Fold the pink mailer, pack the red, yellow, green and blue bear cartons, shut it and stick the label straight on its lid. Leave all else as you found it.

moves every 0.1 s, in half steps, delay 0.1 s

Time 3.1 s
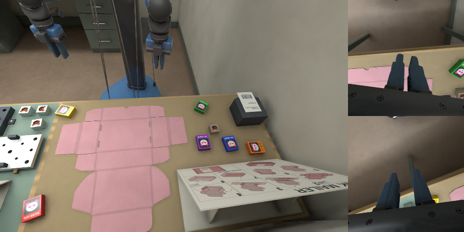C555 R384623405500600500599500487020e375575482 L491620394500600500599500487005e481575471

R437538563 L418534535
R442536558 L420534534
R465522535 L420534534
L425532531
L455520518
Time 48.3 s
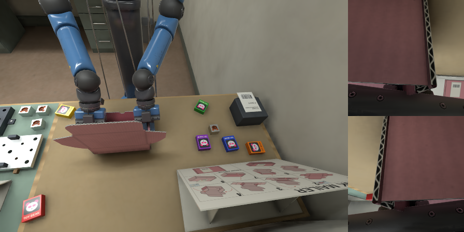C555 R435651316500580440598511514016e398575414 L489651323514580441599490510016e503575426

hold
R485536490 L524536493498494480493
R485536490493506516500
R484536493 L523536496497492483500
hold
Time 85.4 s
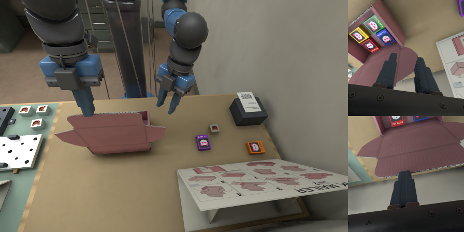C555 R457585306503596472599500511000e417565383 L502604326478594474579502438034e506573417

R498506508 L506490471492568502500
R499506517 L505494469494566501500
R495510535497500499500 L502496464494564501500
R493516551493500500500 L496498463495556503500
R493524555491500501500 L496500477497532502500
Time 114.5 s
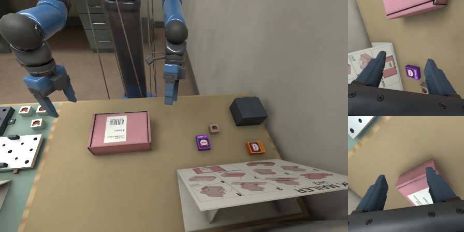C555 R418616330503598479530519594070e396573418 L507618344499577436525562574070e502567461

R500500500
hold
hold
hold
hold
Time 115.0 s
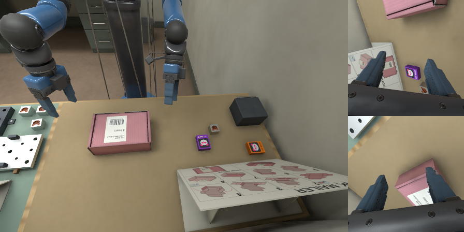C555 R418616330503598479530519594070e396573418 L507618344499577436525562574070e502567461

hold
hold
hold
hold
hold
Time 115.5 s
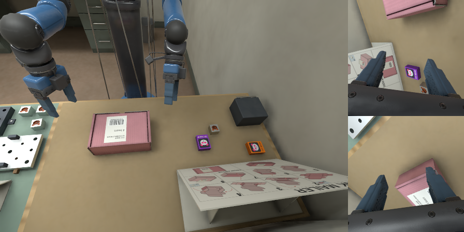C555 R418616330503598479530519594070e396573418 L507618344499577436525562574070e502567461

done
